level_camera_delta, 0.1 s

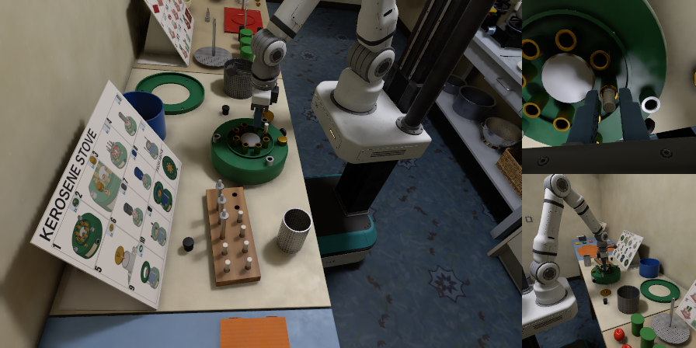R 68 608 768, 0 100 0, 7 0 100, 19. Base. Camera 722, 9 73 67, 99 -13 0

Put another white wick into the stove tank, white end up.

R500500500500500500503
